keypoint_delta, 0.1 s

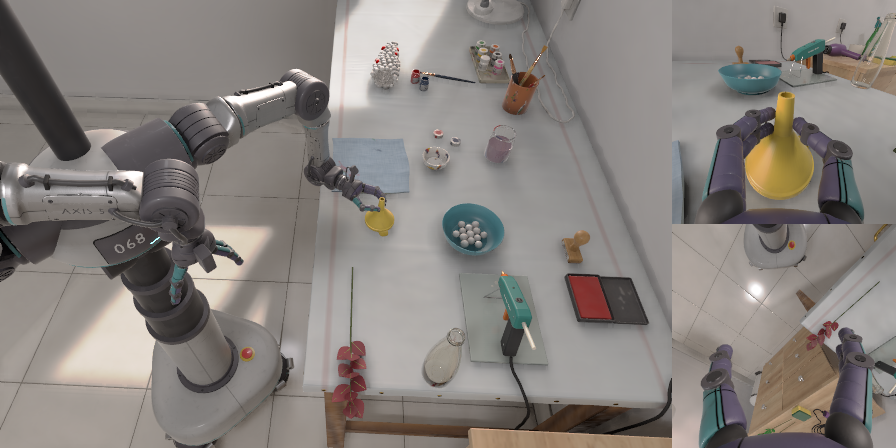R -179 546 319, 0 100 0, 74 0 67, 83, tips 0 -50 96, 8 49 97, -8 49 97. L 104 813 669, 82 9 -57, -57 0 -82, 13, tips 0 12 96, 8 -12 97, -8 -13 97. Camera 869, 0 80 60, 100 0 0

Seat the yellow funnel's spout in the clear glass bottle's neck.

R500500500 L500500500508499511493500489t500489495i500509497m500510497
